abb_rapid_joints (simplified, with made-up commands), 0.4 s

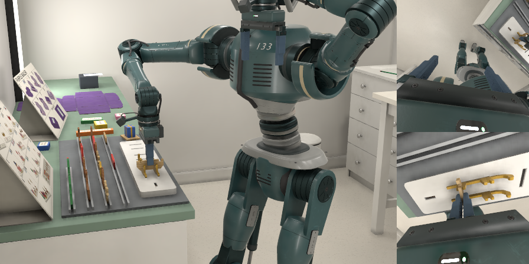R joints 88 59 -112 127 -106 72 94, 336 -224 73, 0 0 -100, -40 -92 0, 5. L joints 135 49 -82 126 -40 104 -95, 237 166 431, 0 0 -100, 0 -100 0, 110. Torso joints 478. Base. Camera 1205 1122 620, -60 -75 -27, -78 62 -1
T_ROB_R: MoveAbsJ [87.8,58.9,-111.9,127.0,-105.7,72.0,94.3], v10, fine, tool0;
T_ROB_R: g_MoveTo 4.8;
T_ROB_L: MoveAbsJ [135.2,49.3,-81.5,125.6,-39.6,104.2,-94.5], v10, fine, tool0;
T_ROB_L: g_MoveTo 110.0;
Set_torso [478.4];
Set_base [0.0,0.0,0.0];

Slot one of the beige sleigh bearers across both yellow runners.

T_ROB_R: g_MoveTo 21.8;
Set_base [-0.1,-0.1,0.0];
